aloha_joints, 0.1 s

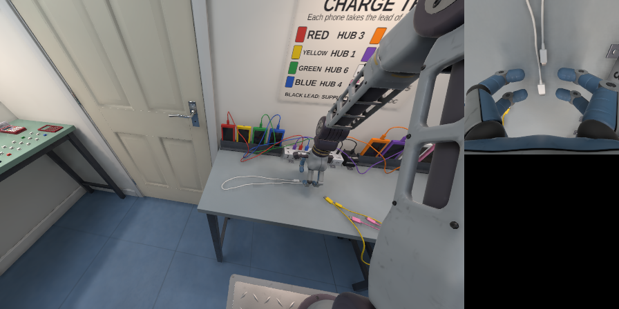R joints 6 34 117 0 29 -7, 753 -54 887, 0 0 -100, 100 2 0, 46, tips 18 -31 131, 18 31 131, -18 30 131, -18 -31 130. Torso joints 438. Base. Head 9 42. Camera 282 203 1415, 73 11 -67, 15 -99 0
[0.110, 0.589, 2.047, -0.004, 0.501, -0.128, 0.37, 0.018, -0.031, 0.131, 0.018, 0.031, 0.131, -0.018, 0.030, 0.131, -0.018, -0.031, 0.130, 0.438, 0.000, 0.000, 0.000, 0.151, 0.740]

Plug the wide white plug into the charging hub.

[0.121, 0.604, 2.049, -0.004, 0.484, -0.158, 0.31, 0.018, -0.027, 0.131, 0.018, 0.025, 0.131, -0.018, 0.024, 0.131, -0.018, -0.026, 0.130, 0.438, 0.000, 0.000, 0.000, 0.150, 0.740]
